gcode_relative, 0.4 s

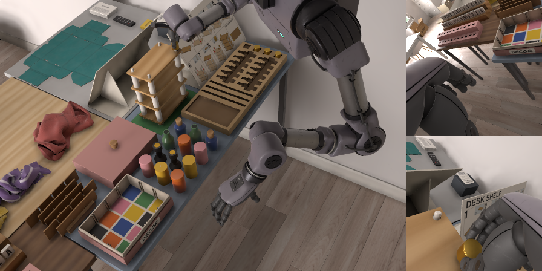R 251 -515 305, 12 -6 -99, -39 -92 1, 23, tips 15 29 124, 22 67 125, 5 67 125, -12 42 56, -28 39 51. L 333 301 322, -6 7 -100, -99 13 7, 96, tips 15 12 123, 26 -105 124, 5 -106 125, -16 -106 122, -40 -102 103. Base. Camera 564 931 1377, -17 -65 -75, -93 35 -9

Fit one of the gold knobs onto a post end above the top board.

T1 G91 G1 X0.0 Y0.1 Z-10.1 A0.0 B0.0 C0.0 S7.9
